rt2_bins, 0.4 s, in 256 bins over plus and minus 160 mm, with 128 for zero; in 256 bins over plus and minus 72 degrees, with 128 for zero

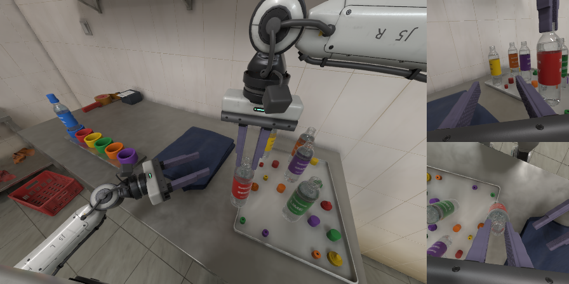R 401 -4 244, -1 0 -100, 4 100 0, 26. L 447 136 149, 67 -74 -4, -74 -67 1, 70. Base. Head 14 40. Camera 153 20 506, 74 18 -64, 24 -97 0

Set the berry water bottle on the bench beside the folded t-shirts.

0 121 175 123 128 128 135 213 101 125 117 123 123 90 116 128 128 128 128 128
